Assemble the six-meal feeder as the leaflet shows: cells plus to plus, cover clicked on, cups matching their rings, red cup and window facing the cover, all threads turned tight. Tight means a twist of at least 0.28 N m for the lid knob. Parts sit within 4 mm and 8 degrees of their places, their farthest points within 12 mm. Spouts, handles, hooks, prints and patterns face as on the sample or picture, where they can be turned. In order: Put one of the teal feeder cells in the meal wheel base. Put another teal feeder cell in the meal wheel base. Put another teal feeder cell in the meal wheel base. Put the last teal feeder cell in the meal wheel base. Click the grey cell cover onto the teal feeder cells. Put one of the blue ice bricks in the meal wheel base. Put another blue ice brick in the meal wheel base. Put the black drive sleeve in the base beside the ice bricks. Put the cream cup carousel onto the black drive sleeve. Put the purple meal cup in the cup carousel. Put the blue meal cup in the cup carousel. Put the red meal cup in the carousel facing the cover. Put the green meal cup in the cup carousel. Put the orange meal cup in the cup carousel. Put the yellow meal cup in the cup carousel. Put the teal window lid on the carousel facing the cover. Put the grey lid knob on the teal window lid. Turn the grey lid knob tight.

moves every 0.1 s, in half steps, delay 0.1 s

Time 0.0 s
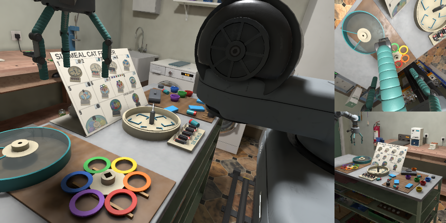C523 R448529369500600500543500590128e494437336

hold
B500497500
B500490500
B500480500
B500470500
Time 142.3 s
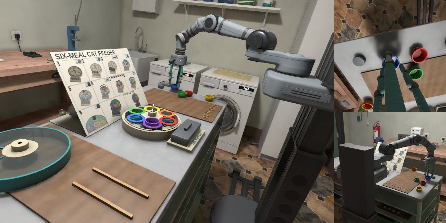C523 R526582583500600500600500509057e561484544

R467466398
R464478389498502499500
R465484388
R465484388
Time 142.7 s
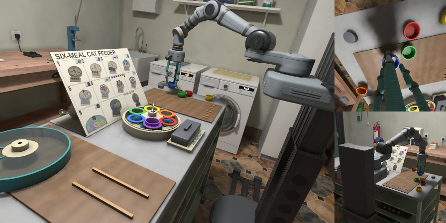C523 R519576561499600500600501508057e556470530

R465484385
R465484385
R466484386
R465484388
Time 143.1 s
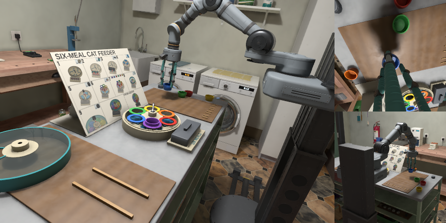C523 R511572536500600500600500508057e551462513

R464484387500502500500
R464484387
R464484387
R465484388
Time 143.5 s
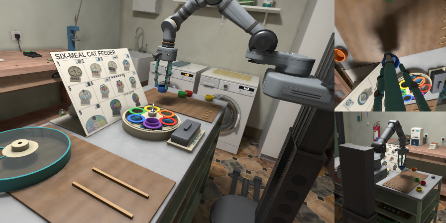C523 R503568511500600500600500507057e547457495

R465484388
R465484388
R464484387
R464486387
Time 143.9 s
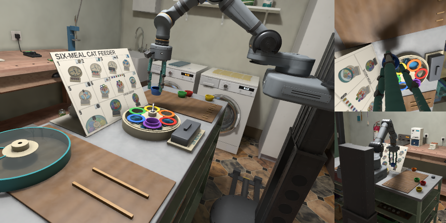C523 R495565486500600501600500507057e543457479

R464484387498502499500
R465484388
R465484388499500502500
R465488388
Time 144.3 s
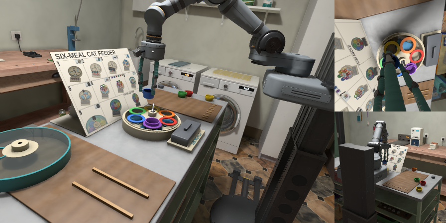C523 R487561461500600500600499506057e540460463

R466504390
R469524401
R478546439
R488558472
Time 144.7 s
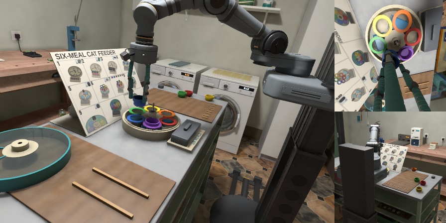C523 R480564439500600500600500507057e536470449

R496548495499502502500
R497528501
R499512502
hold
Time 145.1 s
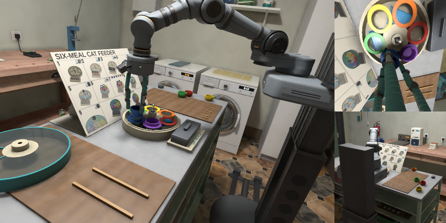C523 R480573437500600500600500506057e534477446

hold
hold
hold
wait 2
R498514499
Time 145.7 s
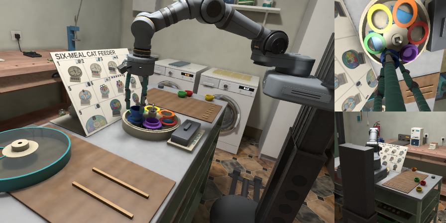C523 R480573437500600500600500506057e534477446

R498528499498498499500
R498532499
R499526502500500500500
R499518502
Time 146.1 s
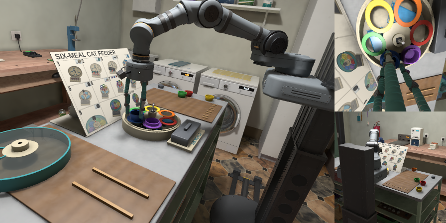C523 R479579437500600500600500506057e533481447

R500514500
hold
hold
hold
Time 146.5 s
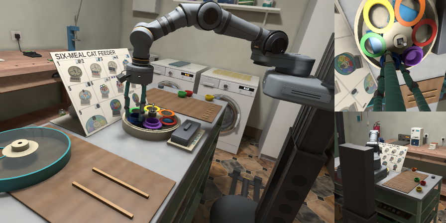C523 R479581437500600500600500506057e533483446

hold
R500500500500500500506
hold
hold
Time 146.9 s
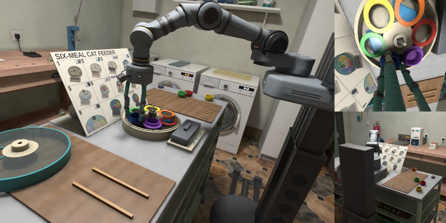C523 R479581437500600500600500506061e533483446

hold
hold
hold
hold
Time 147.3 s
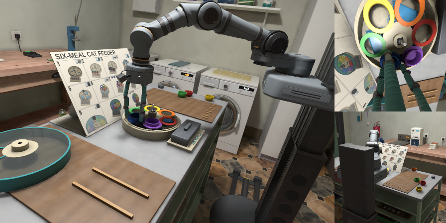C523 R479581437500600500600500506063e533483446

hold
hold
hold
hold
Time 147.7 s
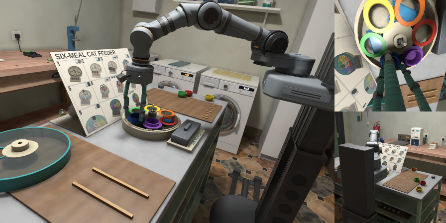C523 R479581437500600500600500506063e533483446

R500478500500500500509
R501450503
R503422506
R511410518
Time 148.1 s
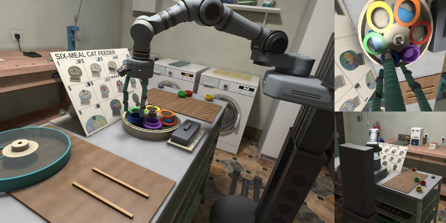C523 R479574437500600500600500506072e533479447

R528432551
R545468586e530426545
R553496604
R554508603
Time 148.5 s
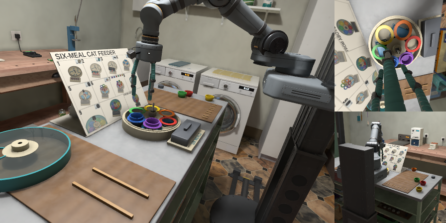C523 R486562451499600500600501506072e539463453

R554512603501498498500
R555514605
R555514605
R555514605
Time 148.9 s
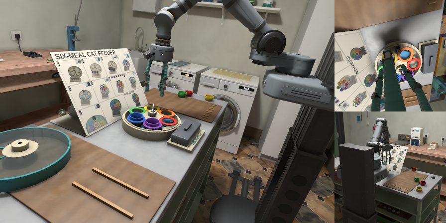C523 R498564474499600500600501507072e544454467

R555512605
R555512605
R554512603
R556514604
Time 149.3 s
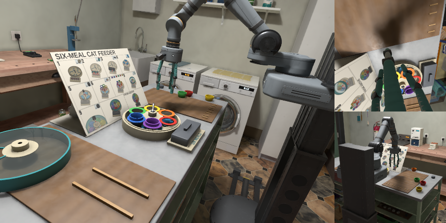C523 R510567497499600499600501507072e549451482

R555514605501498498500
R555514605
R554512603
R553512604
